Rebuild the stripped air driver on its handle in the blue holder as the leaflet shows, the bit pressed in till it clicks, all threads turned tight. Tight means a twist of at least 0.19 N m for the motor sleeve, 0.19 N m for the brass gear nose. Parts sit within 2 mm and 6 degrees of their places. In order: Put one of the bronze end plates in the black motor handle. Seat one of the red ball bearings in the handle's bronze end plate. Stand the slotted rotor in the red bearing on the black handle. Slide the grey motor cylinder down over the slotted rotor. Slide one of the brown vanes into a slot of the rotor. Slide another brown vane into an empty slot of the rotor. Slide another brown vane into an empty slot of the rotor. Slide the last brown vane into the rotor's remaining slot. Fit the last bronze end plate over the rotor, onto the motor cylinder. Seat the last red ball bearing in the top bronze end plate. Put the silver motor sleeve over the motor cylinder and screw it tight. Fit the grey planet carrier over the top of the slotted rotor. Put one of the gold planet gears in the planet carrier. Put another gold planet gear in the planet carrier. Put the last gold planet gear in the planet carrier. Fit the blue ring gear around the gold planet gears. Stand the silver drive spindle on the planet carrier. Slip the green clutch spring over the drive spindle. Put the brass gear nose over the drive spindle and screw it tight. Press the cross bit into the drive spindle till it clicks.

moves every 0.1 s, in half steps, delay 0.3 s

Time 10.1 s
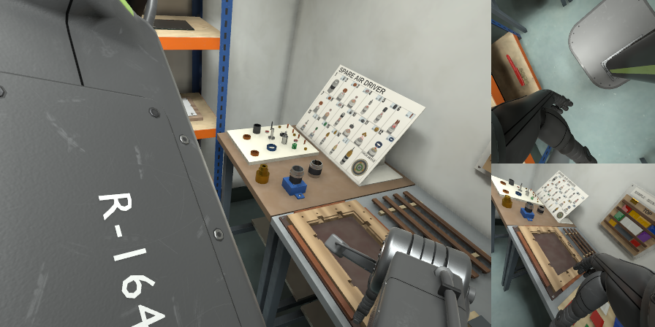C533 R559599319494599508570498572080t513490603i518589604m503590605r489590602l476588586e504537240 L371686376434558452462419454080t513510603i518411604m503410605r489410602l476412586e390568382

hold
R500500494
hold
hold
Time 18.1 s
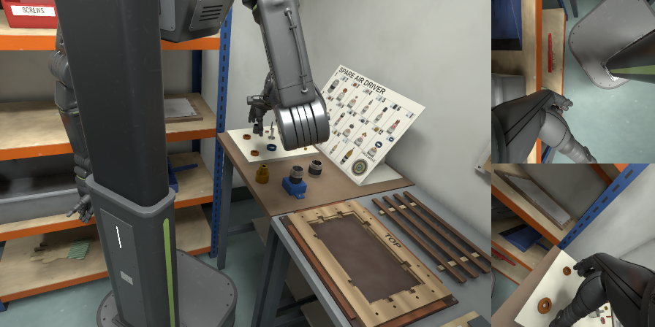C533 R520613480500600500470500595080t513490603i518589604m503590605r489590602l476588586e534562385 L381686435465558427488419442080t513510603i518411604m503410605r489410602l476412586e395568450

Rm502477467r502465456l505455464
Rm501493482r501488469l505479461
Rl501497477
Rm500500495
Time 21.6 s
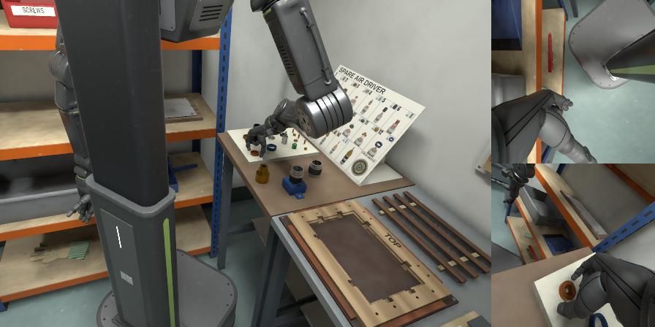C533 R522636478500600500426500568027t512511605i513566605m505537562r492533556l482533550e548560399 L381686435465558427488419442080t513510603i518411604m503410605r489410602l476412586e395568450

R500500500
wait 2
Rt500503500i500498500
Rt500505500i500495500
Rt500505501
Ri500495500
Rt500503500i500495500
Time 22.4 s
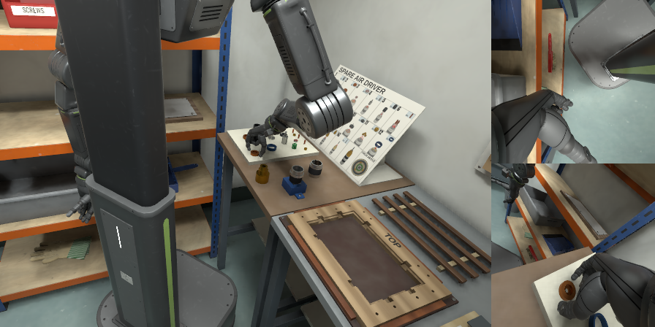C533 R522636478500600500426500568026t513513604i513566605m505537562r492533556l482533550e548560399 L381686435465558427488419442080t513510603i518411604m503410605r489410602l476412586e395568450

Rt500504500
Rt500505500i500495500
Ri500495500
Rt499500500i500497500
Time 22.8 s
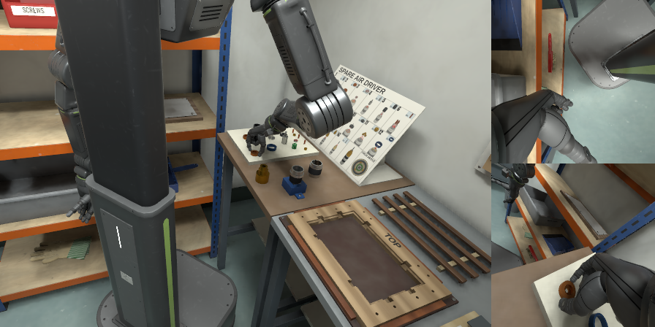C533 R522636478500600500426500568018t513518604i513560605m505537562r492533556l482533550e548560399 L381686435465558427488419442080t513510603i518411604m503410605r489410602l476412586e395568450

Rt500505499i501495499r500500499
Rt500510497i501490497m500500498r500500498l501500498
Rt501514496i502487496m500500497r500500497
hold
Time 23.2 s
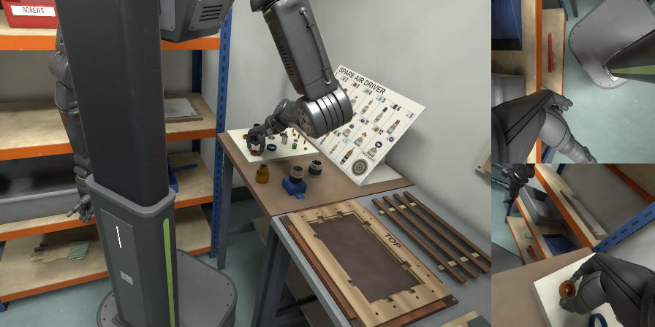C533 R522635478500600500426500568015t513520605i512559606m505537562r492533556l482533550e548560399 L381686435465558427488419442080t513510603i518411604m503410605r489410602l476412586e395568450

R500490500500498500500t501513497i502487497m500500497r500500497l501500498
R501478498500494500500
R505458491500488500500m500500497r500500498l500500498
R512444483500480500500r500500498l500500498
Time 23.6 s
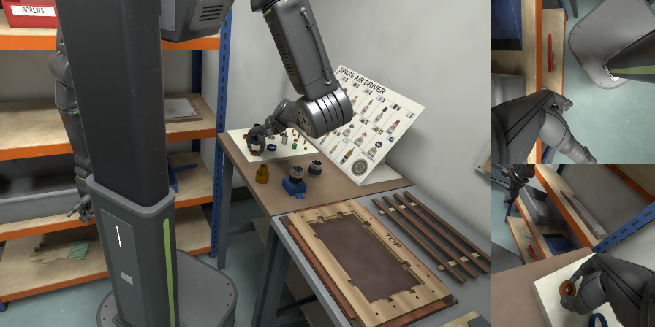C533 R522636478500600500426500568012t513522604i513558605m505537559r492533553l482533548e548560399 L381686435465558427488419442080t513510603i518411604m503410605r489410602l476412586e395568450

R526432464499470502500
R538428445499464502500m500500498r500500498l500501498
R556430423499460504500
R565438407499460504500
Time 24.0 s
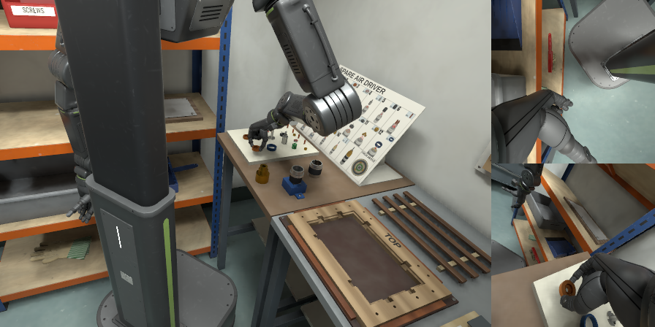C533 R523629477500600500421500562012t513522604i513558605m505537556r492533550l482533546e551558397 L381686435465558427488419442080t513510603i518411604m503410605r489410602l476412586e395568450

R574448398499462504500m500501498r500501499l500501499
R576458394497466501500
R577472394497472501500
R574484398497476501500
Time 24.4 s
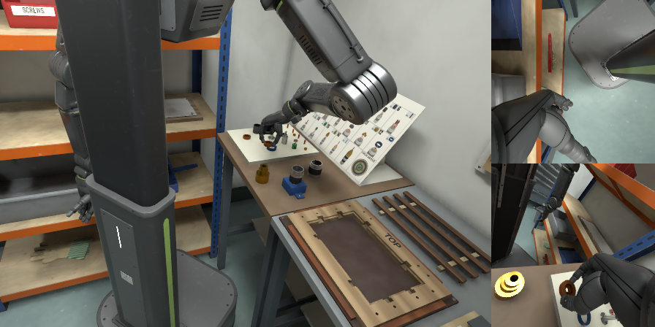C533 R532617464499600500409499542012t513522604i513558605m505537554r492533549l482534544e562546391 L381686435465558427488419442080t513510603i518411604m503410605r489410602l476412586e395568450

R567498408497482501500t502513497r500501499l500501499
R556510423497486501500
R538524447497490501500
R520530469
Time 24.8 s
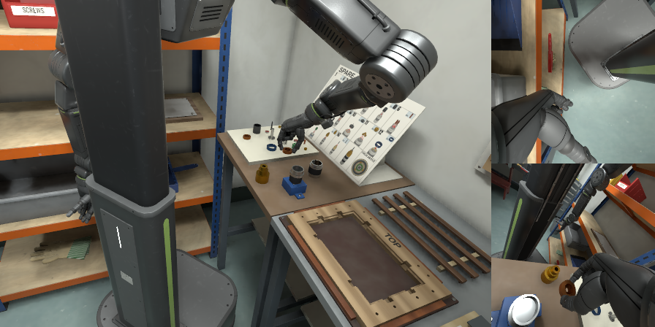C533 R545613446498600499404499527013t513522604i513558605m505538553r492534548l482535543e569531382 L381686435465558427488419442080t513510603i518411604m503410605r489410602l476412586e395568450

R508524488r499501500
hold
hold
hold
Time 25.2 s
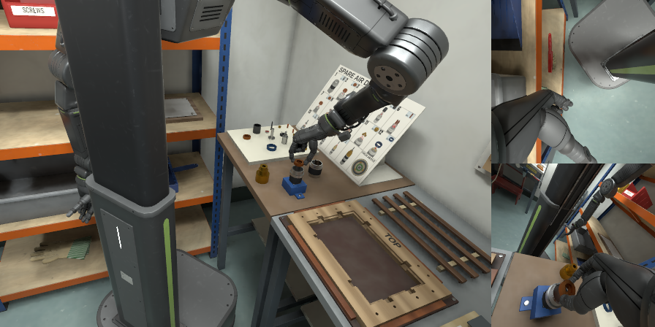C533 R551616437498600498402498522013t514522604i513558605m505538553r492535547l482536543e570526380 L381686435465558427488419442080t513510603i518411604m503410605r489410602l476412586e395568450

hold
R497504501503500499500
R497506501503500497500
R497508501505500497500
R497508501
R498506499503500499500
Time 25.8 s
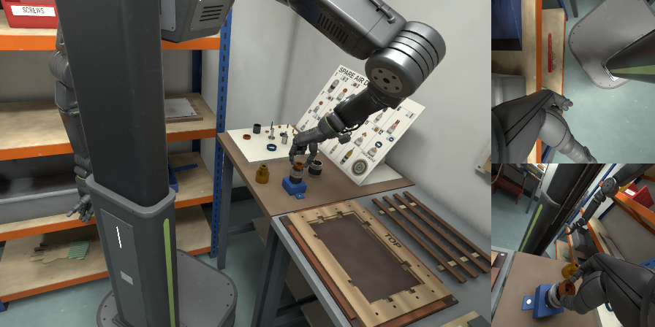C533 R552618437498600498402498522013t514522604i513558605m505538553r491536547l481536543e570527380 L381686435465558427488419442080t513510603i518411604m503410605r489410602l476412586e395568450

R498506499
R498504499
R497504501
R499504502
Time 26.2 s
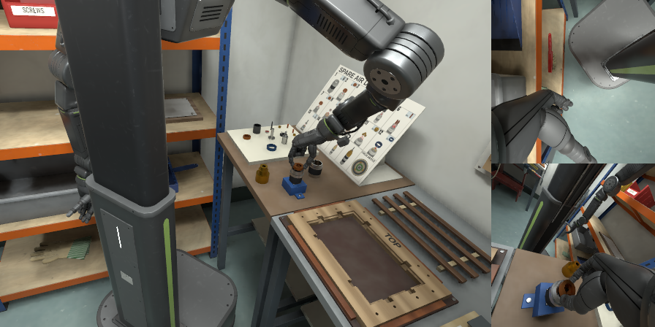C533 R552619437499600500402499522013t514522604i513558605m505538553r491536547l481536543e569528380 L381686435465558427488419442080t513510603i518411604m503410605r489410602l476412586e395568450

R499504502
hold
hold
R498502499t500510498i501490498
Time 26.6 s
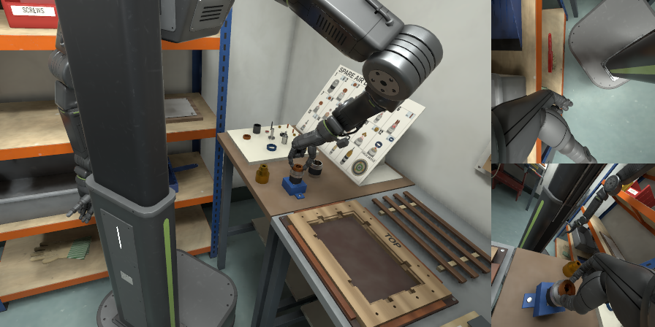C533 R552620437499600501402499522013t514522604i513558605m505538553r491536547l481536543e569529380 L381686435465558427488419442080t513510603i518411604m503410605r489410602l476412586e395568450

Rt500503499i500497499
Rt500499500i500501500
Rt500499500i500502500
Rt500499500i500502500
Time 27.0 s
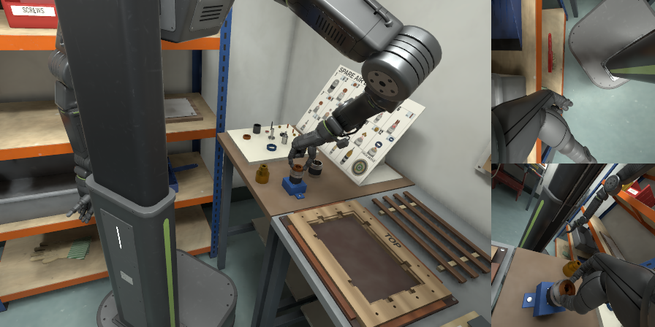C533 R552620437499600501402499522013t514522605i513558605m505538553r491536547l481536543e569529380 L381686435465558427488419442080t513510603i518411604m503410605r489410602l476412586e395568450

Rt500498500i500503500
Rt500496500i500505500
Rt500496500
hold
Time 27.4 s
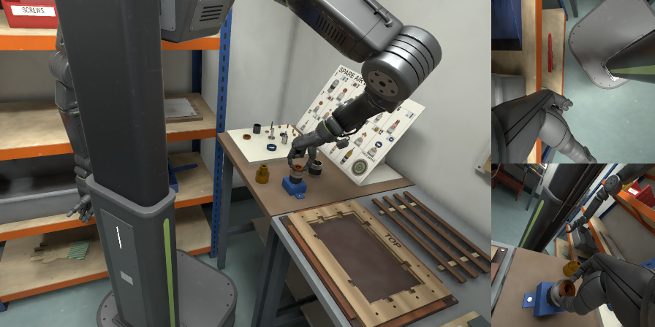C533 R552620437499600501402499522016t514520605i513559605m505538553r491536547l481536543e569529380 L381686435465558427488419442080t513510603i518411604m503410605r489410602l476412586e395568450

Ri500500501m500499504r500499503l500499501
Rt499499500i500499500m500498506l501498503
Rt499500500m500499506r501498504l501498505
Rm500500505r500499505l500499503
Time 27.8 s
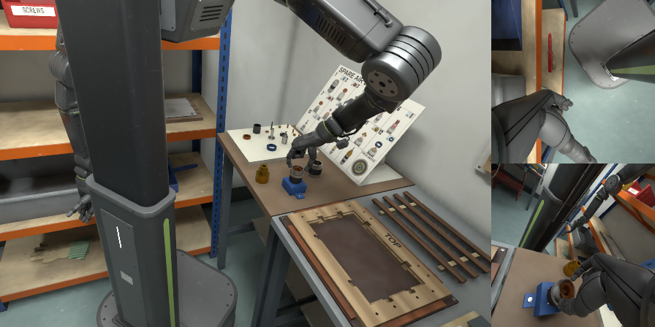C533 R552621437499600501402499522022t514516605i513564605m505538553r491536547l481536543e569529380 L381686435465558427488419442080t513510603i518411604m503410605r489410602l476412586e395568450

Rm500501504
R499498502r500501503l500500501
R499494502r500500502
R499488502l500500501
